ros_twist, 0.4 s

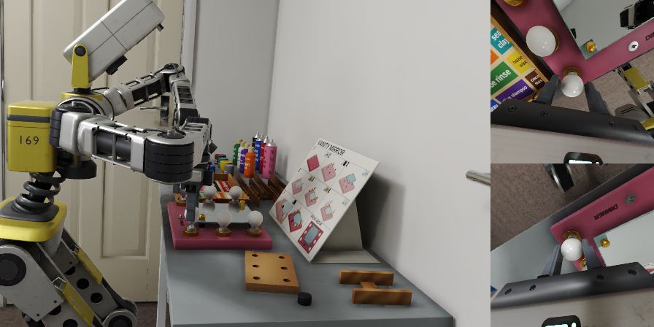R 326 -166 82, 0 0 -100, 26 97 0, 36. L 323 98 81, 0 0 -100, -71 -70 0, 52. Base. Camera 205 -1303 430, 21 96 -18, 98 -19 8

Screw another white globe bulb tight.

right_twist: {linear: {x: 0.000, y: 0.000, z: -0.001}, angular: {x: 0.00, y: 0.00, z: -1.89}}
right_gripper: {position: 0.034}
left_twist: {linear: {x: 0.000, y: 0.000, z: 0.000}, angular: {x: 0.00, y: 0.00, z: -1.31}}
left_gripper: {position: 0.036}
cmd_vel: {linear: {x: 0.000, y: 0.000}, angular: {z: 0.000}}
